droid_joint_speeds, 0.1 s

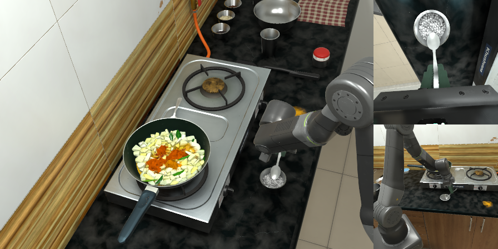R joints -18 34 103 -25 39 88, 528 30 106, 19 -22 -96, 78 63 1, 9. Torso joints 462. Camera -176 535 1172, 65 -20 -74, -39 -92 -9

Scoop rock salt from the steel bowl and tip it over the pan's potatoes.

[0.11, 0.10, -0.15, 0.49, 0.05, -0.50, 1.00, 0.000]
